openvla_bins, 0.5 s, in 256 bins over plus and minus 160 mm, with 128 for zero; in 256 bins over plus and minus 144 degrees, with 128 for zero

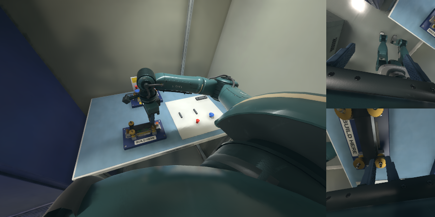R -58 46 521, 0 70 71, -42 -65 64, 22. L -332 86 116, 0 70 71, 82 -40 40, 110. Base. Head -34 46. Camera 479, 0 -70 -71

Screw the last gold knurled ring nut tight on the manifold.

128 127 128 128 89 88 77 128 128 128 128 128 128 255 128 128 128 128 128
